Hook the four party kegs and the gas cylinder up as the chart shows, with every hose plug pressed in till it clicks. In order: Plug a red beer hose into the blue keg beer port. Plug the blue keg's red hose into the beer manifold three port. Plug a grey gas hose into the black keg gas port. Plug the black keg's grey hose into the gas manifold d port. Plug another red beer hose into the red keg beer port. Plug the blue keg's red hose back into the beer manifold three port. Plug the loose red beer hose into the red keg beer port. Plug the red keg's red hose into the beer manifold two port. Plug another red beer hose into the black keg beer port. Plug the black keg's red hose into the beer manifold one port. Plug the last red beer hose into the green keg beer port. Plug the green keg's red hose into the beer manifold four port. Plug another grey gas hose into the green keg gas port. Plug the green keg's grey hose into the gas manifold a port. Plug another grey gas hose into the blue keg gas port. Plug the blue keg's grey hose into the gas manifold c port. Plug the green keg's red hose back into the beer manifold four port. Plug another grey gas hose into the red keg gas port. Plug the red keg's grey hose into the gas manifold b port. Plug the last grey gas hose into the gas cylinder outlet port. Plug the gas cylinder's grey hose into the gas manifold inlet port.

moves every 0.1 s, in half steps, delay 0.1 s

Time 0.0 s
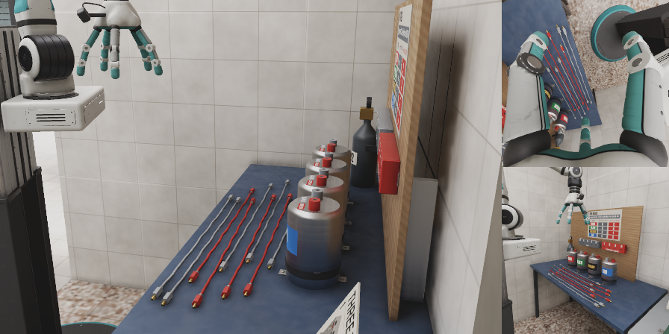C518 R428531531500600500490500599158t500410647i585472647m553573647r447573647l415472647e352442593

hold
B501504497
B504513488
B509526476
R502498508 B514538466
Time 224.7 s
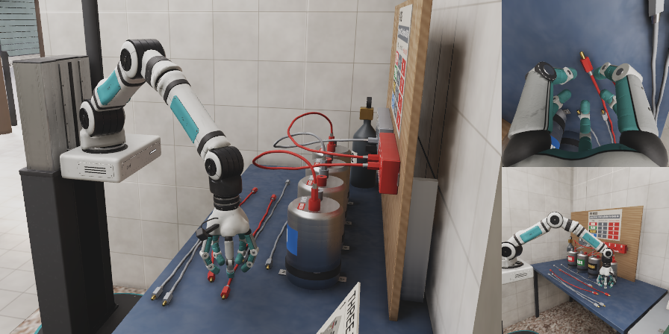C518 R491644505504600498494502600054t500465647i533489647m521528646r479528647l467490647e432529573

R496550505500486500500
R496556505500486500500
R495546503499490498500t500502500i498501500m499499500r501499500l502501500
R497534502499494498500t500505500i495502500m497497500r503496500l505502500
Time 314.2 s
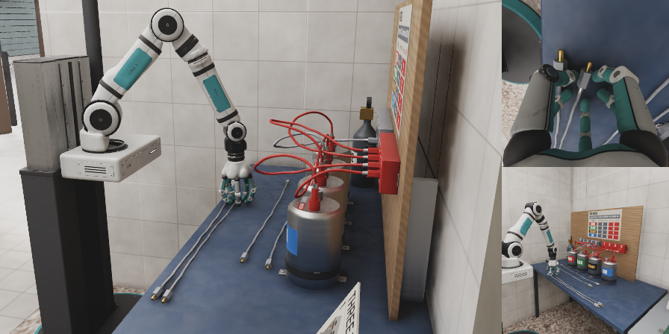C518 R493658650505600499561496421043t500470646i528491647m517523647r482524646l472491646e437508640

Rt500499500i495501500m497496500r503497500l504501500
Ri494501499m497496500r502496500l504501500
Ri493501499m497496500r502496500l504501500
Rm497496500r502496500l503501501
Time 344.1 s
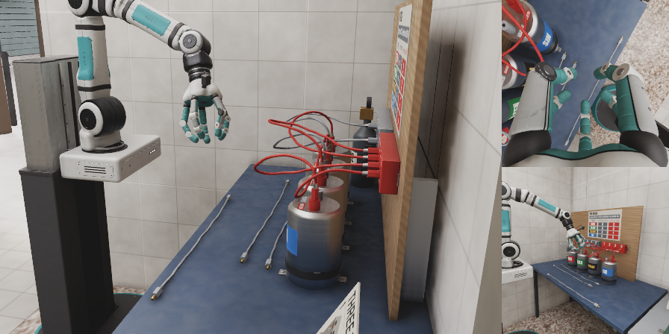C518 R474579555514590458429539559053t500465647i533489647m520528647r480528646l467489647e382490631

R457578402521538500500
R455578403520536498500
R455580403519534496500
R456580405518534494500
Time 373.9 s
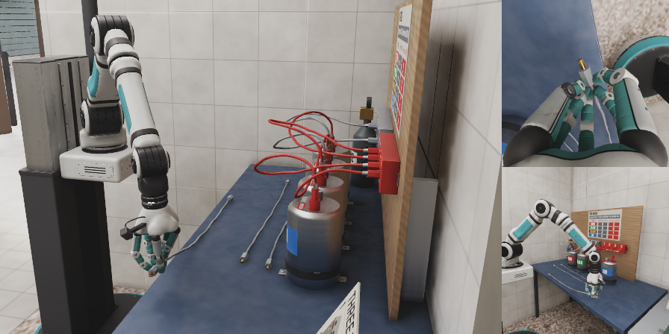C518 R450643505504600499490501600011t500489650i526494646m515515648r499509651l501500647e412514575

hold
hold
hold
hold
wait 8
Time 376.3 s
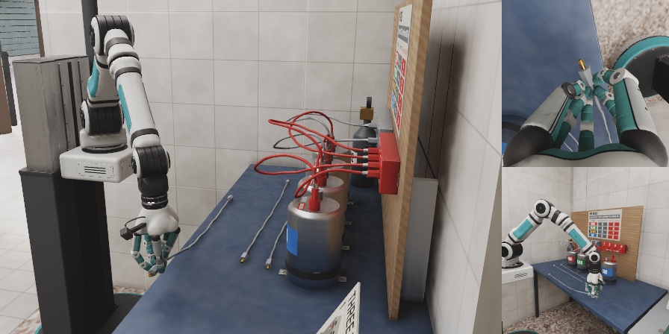C518 R450643505504600499490501600011t500489650i526494646m515515648r499509651l501500647e412514575

hold
hold
hold
hold
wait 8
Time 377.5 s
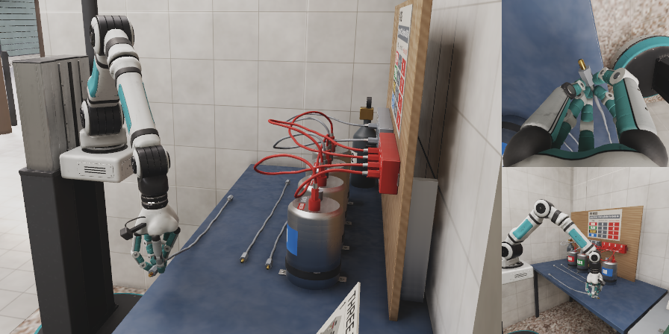C518 R450643505504600499490501600011t500489650i526494646m515515648r499509651l501500647e412514575

hold
hold
hold
hold
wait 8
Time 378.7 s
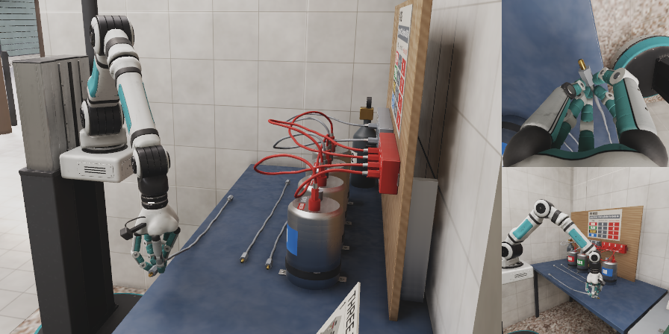C518 R450643505504600499490501600011t500489650i526494646m515515648r499509651l501500647e412514575

hold
hold
hold
hold
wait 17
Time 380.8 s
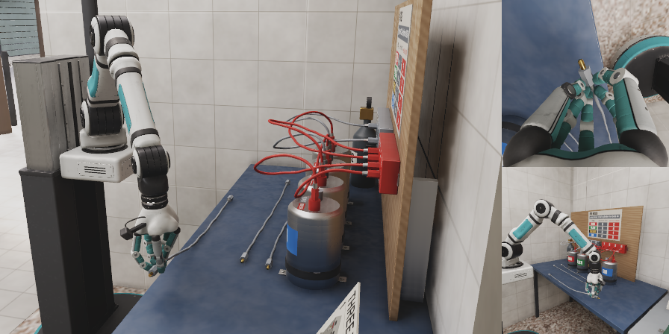C518 R450643505504600499490501600011t500490650i526494646m515515648r499509651l501500647e412514575

hold
hold
hold
hold
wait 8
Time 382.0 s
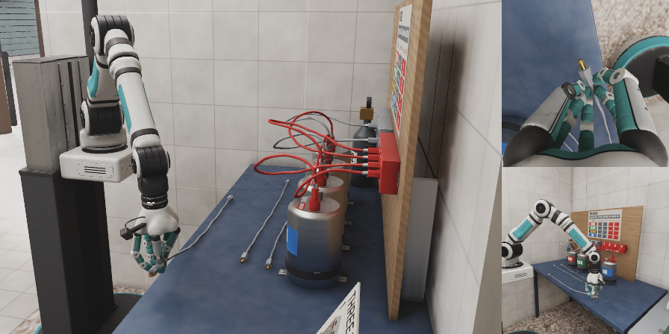C518 R450643505504600499490501600011t500490650i526494646m515515649r499509651l501500647e412514575

hold
hold
hold
hold
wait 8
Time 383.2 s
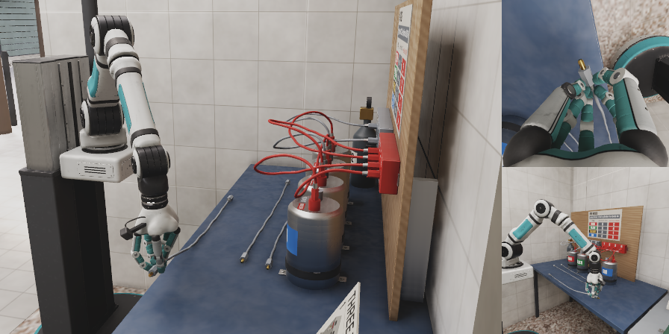C518 R450643505504600499490501600011t500490650i527494646m515515649r499509651l501500647e412514575

hold
hold
hold
hold
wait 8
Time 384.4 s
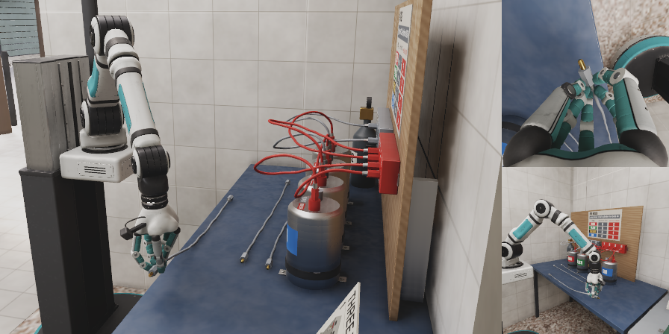C518 R450643505504600499490501600011t500490650i527494646m516515649r499509651l501500647e412514575

hold
hold
hold
hold
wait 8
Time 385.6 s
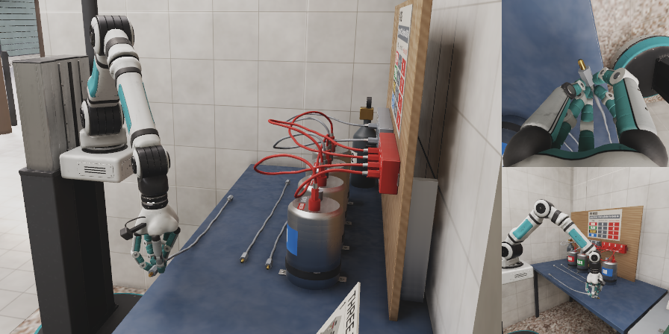C518 R450643505504600499490501600011t500490650i527494646m516515649r499509651l501500647e412514575

hold
hold
hold
hold
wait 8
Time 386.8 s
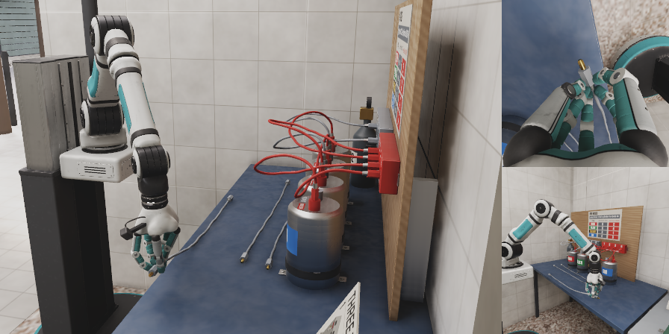C518 R450643505504600499490501600012t500490650i527494646m516515649r499509651l501500647e412514575

hold
hold
hold
hold
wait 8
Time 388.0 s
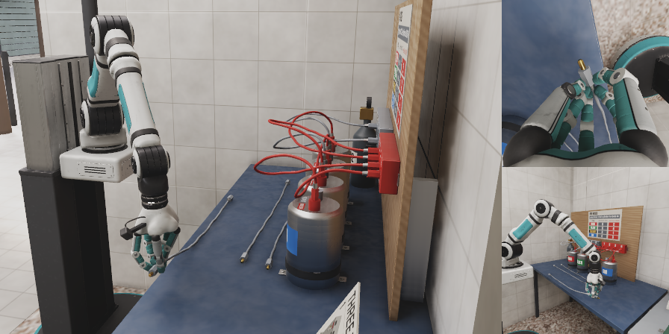C518 R450643505504600499490501600012t500490650i527494646m516515649r499509651l501500647e412514575

hold
hold
hold
hold
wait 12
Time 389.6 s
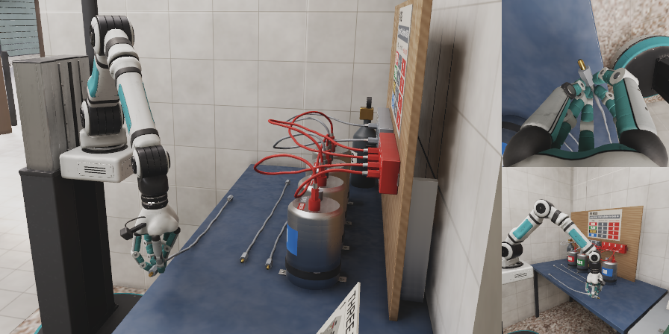C518 R450643505504600499490501600012t500490650i527494646m516515649r499509651l501500647e412514575

hold
hold
hold
hold
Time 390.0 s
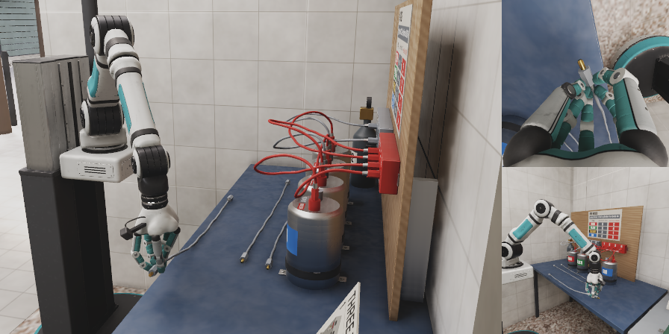C518 R450643505504600499490501600012t500490650i527494646m516515649r499509651l501500647e412514575

hold
hold
hold
hold
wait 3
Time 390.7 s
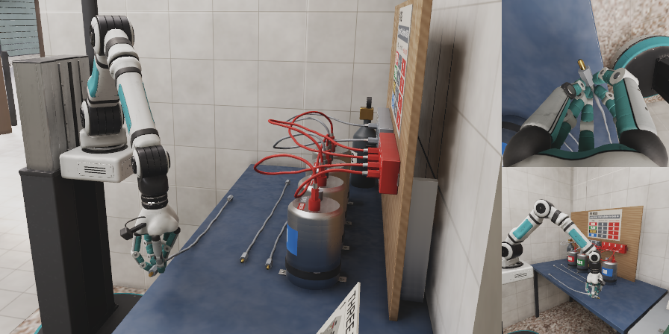C518 R450643505504600499490501600012t500490650i527494646m516516649r499509651l501500647e412514575

hold
hold
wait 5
R500486504490504499500t500527483i475505487m478476480r517469477l525508482
R502470508480510498500t500532477i468507481m474471473r522463468l532511473
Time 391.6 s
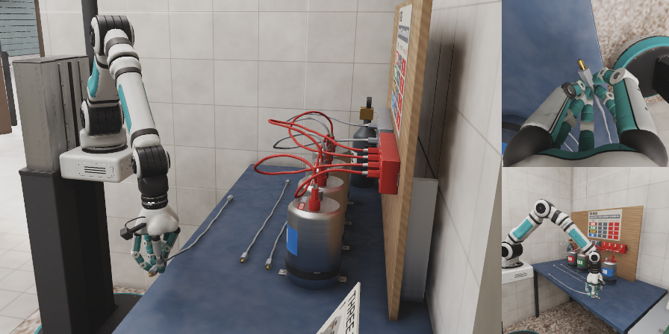C518 R450643505504600499490501600012t500490650i527494646m516516649r499509651l501500647e412514575

R503454512472516496500t500533477i467507480m474470472r522462467l533511472
R505444513463518492500t500533477
R505434513459520482500
R506432515460522475500
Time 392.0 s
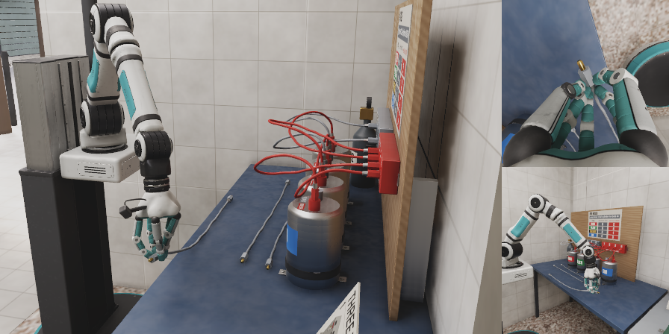C518 R451634506507597478501522597011t500490650i526495646m516515649r500509651l501501647e409505586

R509438516467518471500i468507480
R514446515475512469500
R519450517480510465500m473470472
R528448521484510456500
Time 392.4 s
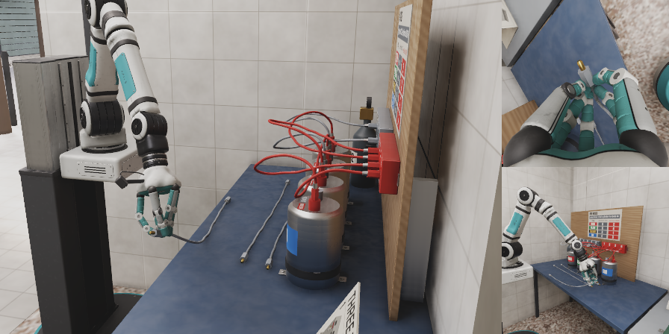C518 R454620509522585452521544587011t500490650i526495645m516515649r500509651l501501647e402496601

R534448522486508453500
R531460521494504457500
R530472520501500462500
R532476519502498464500
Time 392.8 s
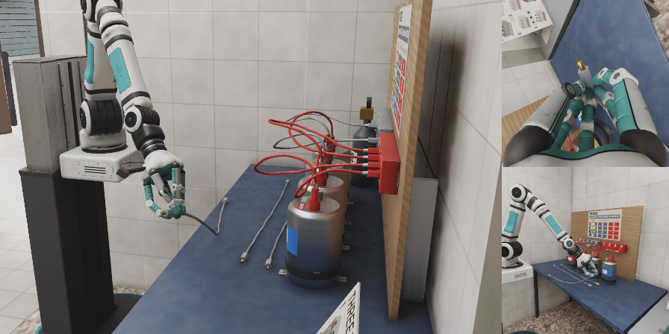C518 R461609513544569443540542581011t500490650i526495645m516515649r500509651l501501647e397493609

R540474521508496458500
R550474526516492449500
R556476528524490446500
R556478525530486448500
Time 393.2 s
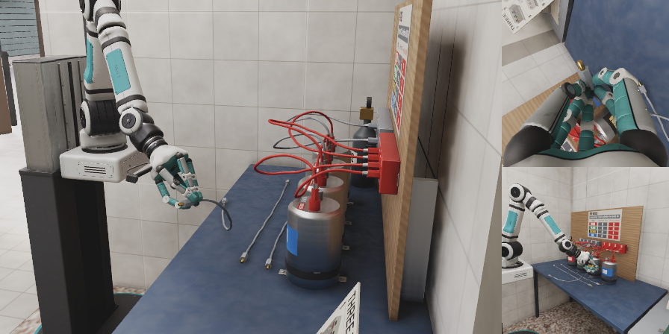C518 R471603518566555449548521585011t500490650i526495645m516515649r500509651l501501647e396493609

R556480520534482452500
R556484516539478456500
R557490511541476460500
R558496503542472464500
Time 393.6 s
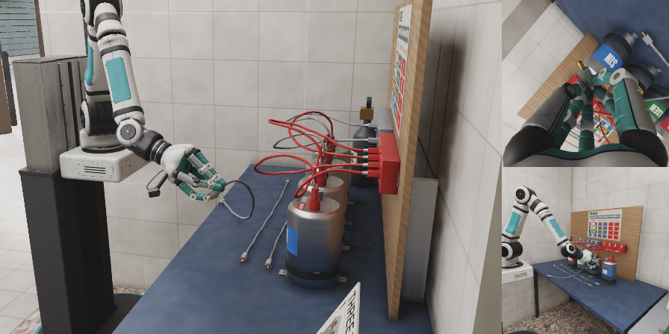C518 R485599524588538471538482591010t500492649i526495645m516515649r499509651l501501647e400497600

R555500498540472470500
R554504496540474477500
R560502500538484482500
R569496503536496486500
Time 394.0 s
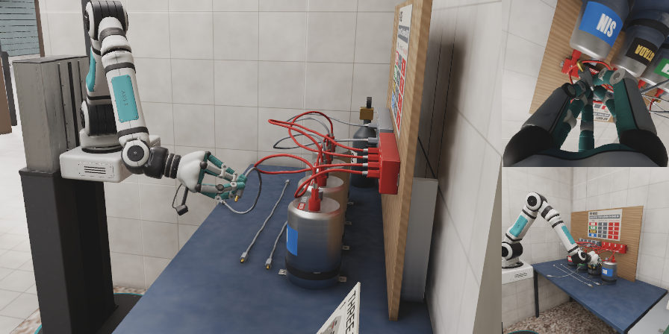C518 R498598525598521499512448585010t500492649i526495645m516515649r499509651l501501647e407506584

R574490508535502489500
R575488509535504489500
R574486508535504489500
R574484508536504490500
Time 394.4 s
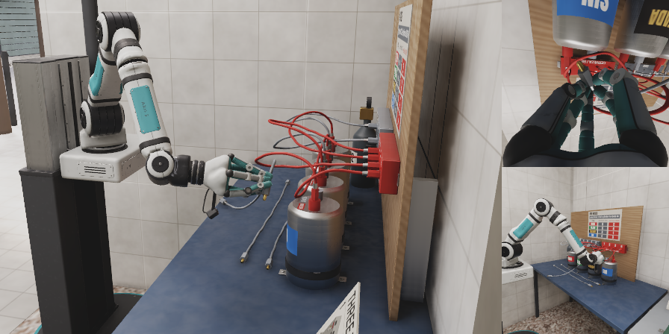C518 R514597526599512504506426567010t500492649i526495645m516514649r500509651l501501647e416512580

R572480509536504490500
R572480509536506490500
R571482507534506491500
R568482509532504491500
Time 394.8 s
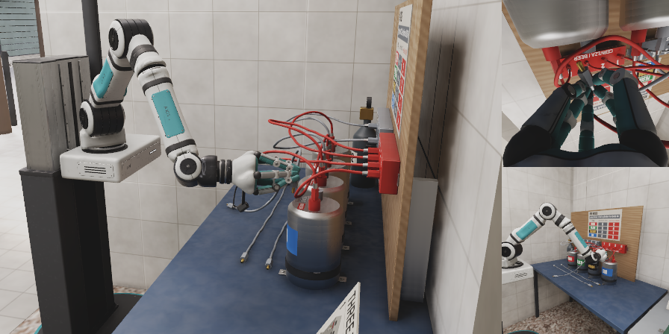C518 R531593528600503503501410544010t500492649i526495645m516514649r500509651l501501647e424517580

R551484507525502492500
R528488504516502495500
R511492503508502498500
hold
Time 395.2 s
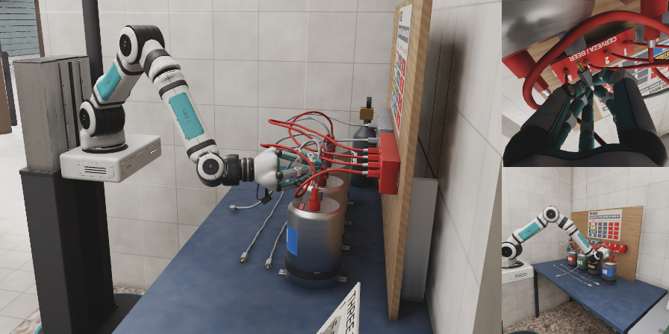C518 R543590529600498502497403526010t500492649i526495645m516514648r500510651l501501647e430520581

hold
hold
hold
R498498501
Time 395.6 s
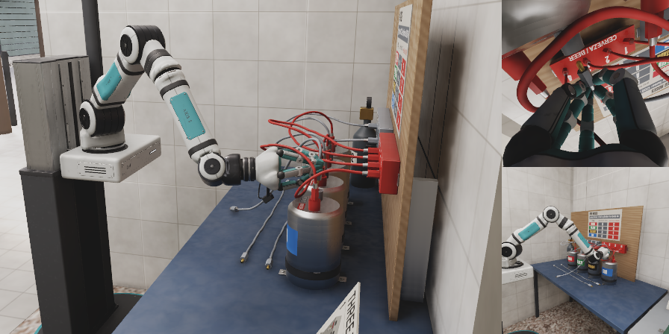C518 R543590529600497501497403525010t500492649i526495645m517514649r500510651l501501647e430520581

hold
hold
hold
hold
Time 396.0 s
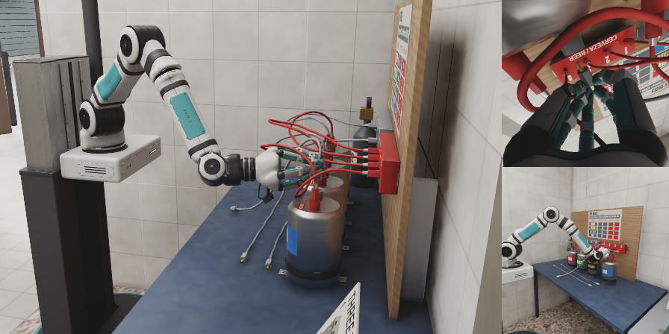C518 R543590529600497501497403525010t500492649i526495645m517514649r500510651l501501647e430520581

R500506500504500500500
R502514499509500499500
R500514500509500499500
R498510501
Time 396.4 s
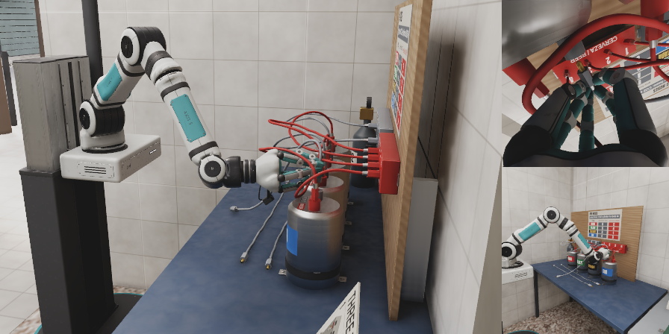C518 R544592529600497501497402522010t500492649i526495645m517514649r500510651l501501647e431521580

R497510502
R497510502
R496508500
R496506500
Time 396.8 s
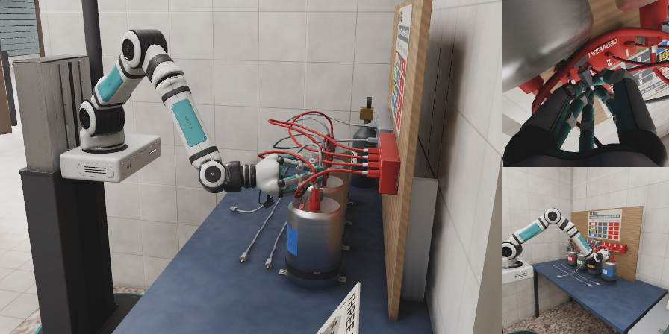C518 R543594529600497501497402520010t500492649i526495645m517514649r500510651l501501647e432523579

R496506500
hold
hold
hold
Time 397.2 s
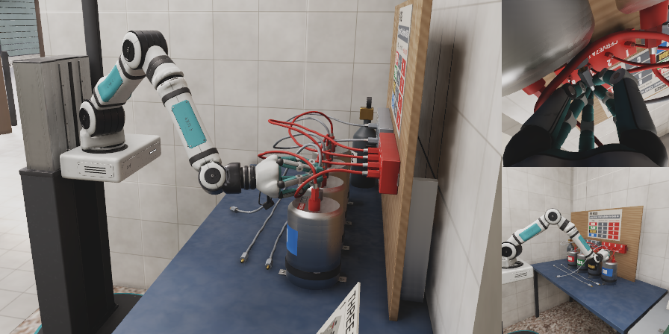C518 R543595529600496501496402520010t500492649i526495645m517514649r500510651l501501647e432523579

hold
R494512501
R492522502
R494530501
R494534501r522460466
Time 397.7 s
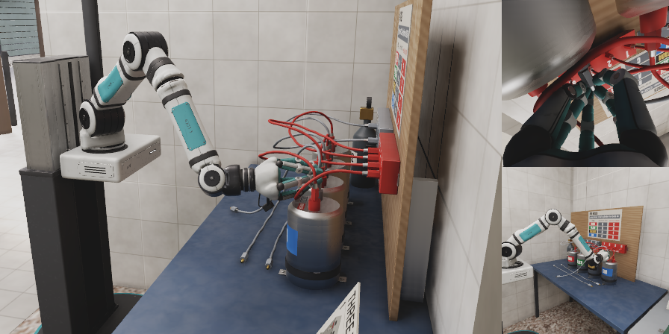C518 R543596529600495501495402520010t500493649i526496645m516515649r500510651l501502647e432524579

R494538501l534508471
R495534503
R495534503m473469471
R495530503t500528479
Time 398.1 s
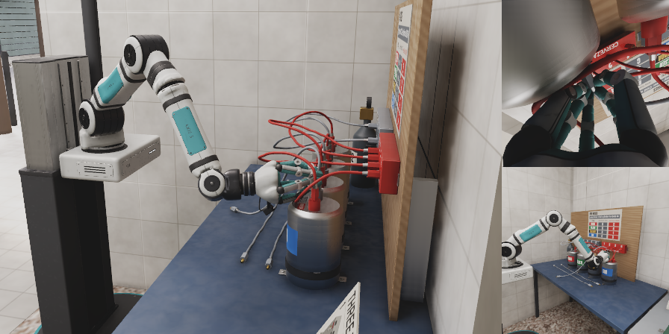C518 R543598529600494501494402520011t500495648i526498645m516516649r500511651l500503647e434526577

R495520503
R495508503
R495502503
R495498503
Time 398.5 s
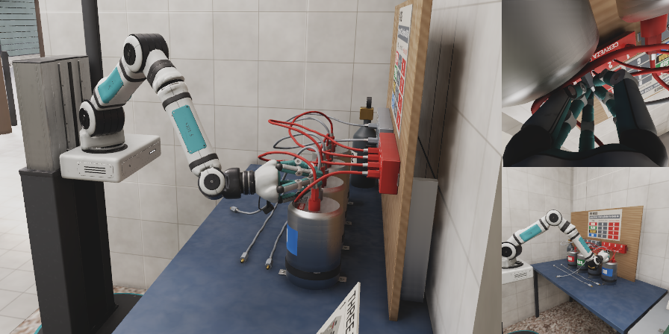C518 R543597529600495501495402520011t500494649i526497645m516516649r500511651l501502647e433526578

hold
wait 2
Ri469507481m474470472r523461467l533508472
Rt500518487i476504487m480478481r515472479l520505484
Rt500496495i491500497m492495493r500494493l495497497
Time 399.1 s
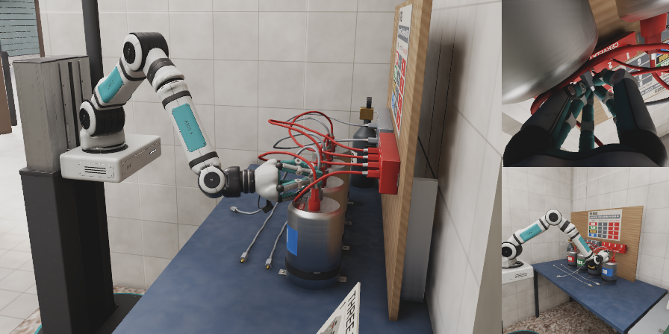C518 R543597529600496501496402520011t500493649i526496645m517515649r500510651l501502647e433525578

Rt500479498i502496501m501508498r486514498l474490501
Rt500478498i503495501m503510498r486513495l470490501
R494508501t500477499i503496501m502512500r481519495l469491501
R493514500501500502500t500479500i502497500m500512500r487512497l484495500
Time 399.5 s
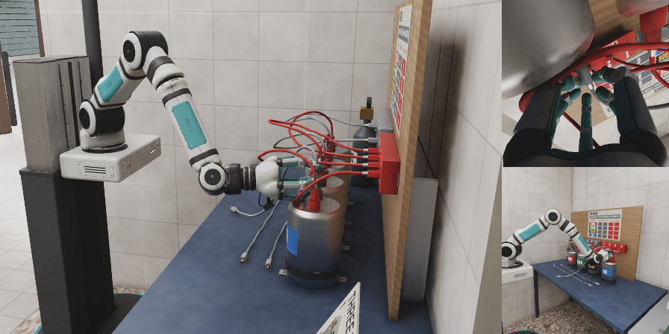C518 R543595529600496501496402521029t500480645i528491646m519519646r489518647l480493647e432524579

Rt500481501i501499500m499509500r490510499
Rt500482502
Rt500482503i500501500r498503501l494499502
Rt500482503m499500500
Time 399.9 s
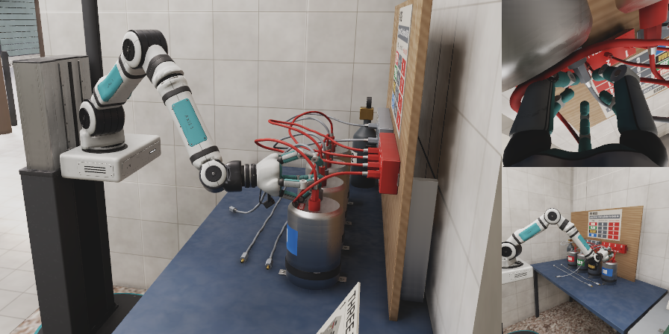C518 R544594529600497501496402522049t500473643i530490647m518529646r478529645l474491645e432523579

Rt500482504m499499501r501500502l494499502
R485528497t500482504m499498501r502498502l494499502
R467526496m499497501r503497501l494499502
R447524496t500484502r503497501l494499502
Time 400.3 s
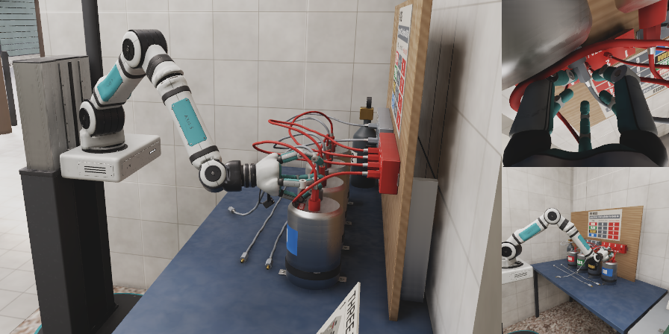C518 R543594529600497501496403522052t500468646i530491647m518529647r478528647l471491646e432523580

R428522496m499496500r503497500
R417522497504500502500t500487501r503498500l499500500
R409510500504500507500t500493501l503501499
R391514504506502518500t500495501r501499500l504501499
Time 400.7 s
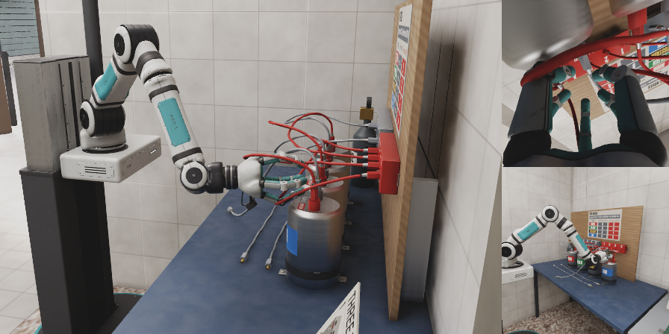C518 R531595528600497502497403523050t500462648i530491647m517525647r483525647l467490648e427520579

R374514502506504529500t500495500m501500499
R371498497502506536500t500499500
R393494500502502538500t500509499r499500500
R405500507502500538500t500510499
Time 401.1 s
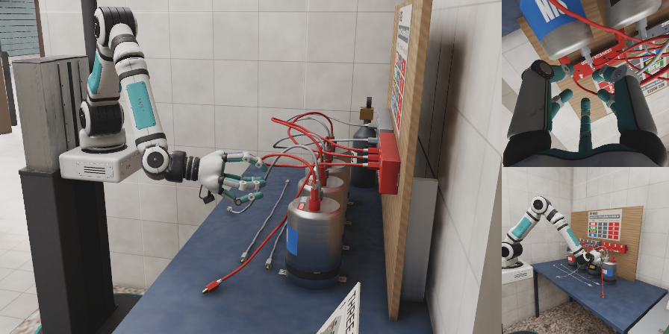C518 R506596528598518501517404521051t500459648i530491646m518524646r483524647l470491647e413509583

R430510534504500530500t500509499
R456522567508504525500
R483530593509518527500
R499532609504534530500
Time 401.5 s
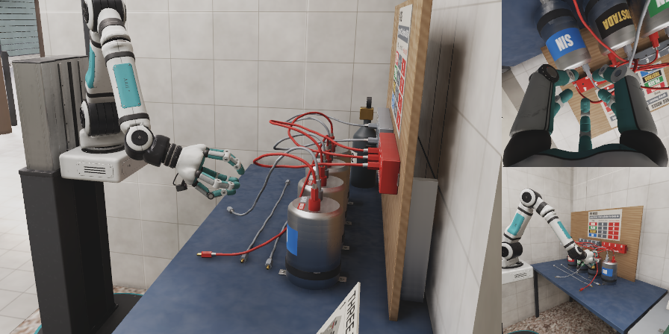C518 R493600538592539499538409516045t500469647i530491646m518525646r482524647l470491647e403500594

R501534608501538534500
R499532598502536536500
R498526580506530534500
R498522568508524530500
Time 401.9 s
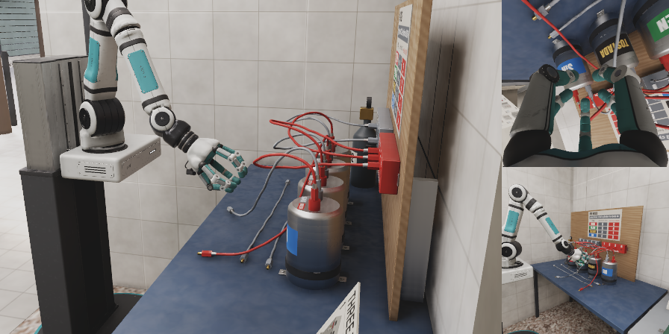C518 R493608560576560477562422500045t500470647i530491646m518525646r482524647l470491647e398492616

R500520560509522527500
R503524568516522532500
R504530581524524537500
R502530578527524538500
